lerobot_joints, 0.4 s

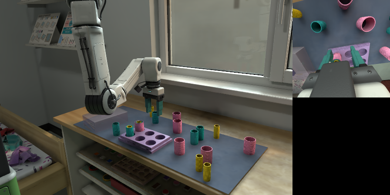R joints -49 -9 33 116 5 -109 18, 657 6 113, 0 1 -100, 0 -100 -1, 58. Torso joints 599. Base. Camera -179 -735 549, 69 65 -31, 67 -74 -5
{"j1.pos": -48.9, "j2.pos": -8.7, "j3.pos": 32.6, "j4.pos": 116.1, "j5.pos": 5.4, "j6.pos": -108.7, "j7.pos": 18.5, "grip.pos": 62, "t1.pos": 599.0, "forward.pos": 0.0, "left.pos": 0.0, "turn_left.pos": 0.0}

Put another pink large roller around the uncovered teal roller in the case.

{"j1.pos": -40.3, "j2.pos": 11.5, "j3.pos": 40.0, "j4.pos": 97.3, "j5.pos": -7.6, "j6.pos": -105.9, "j7.pos": -1.1, "grip.pos": 62, "t1.pos": 599.0, "forward.pos": 0.0, "left.pos": 0.0, "turn_left.pos": 0.0}
